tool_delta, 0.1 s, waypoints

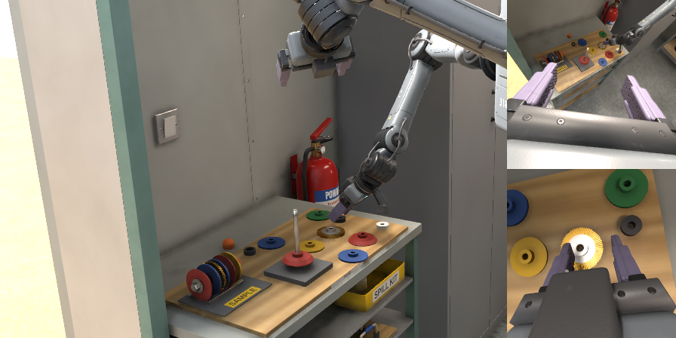R 193 764 1935, -53 75 40, 60 0 80, 56. L 86 222 1244, -7 54 84, 99 -9 14, 94. Base. Camera 835, -2 30 95, 100 7 0

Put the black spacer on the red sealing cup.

R506541511492500509500 L500500501 B500500500
